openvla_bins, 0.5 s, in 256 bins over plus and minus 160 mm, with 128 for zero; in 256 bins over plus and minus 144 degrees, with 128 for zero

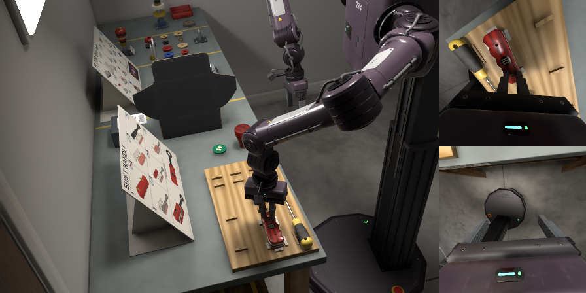R 287 -141 1615, 12 87 47, -23 -44 87, 110. L 140 197 1241, 13 78 61, -93 -11 34, 16. Base. Camera 1851, -10 -78 -62

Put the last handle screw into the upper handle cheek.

128 128 128 128 128 128 255 128 120 125 127 121 122 50 128 128 128
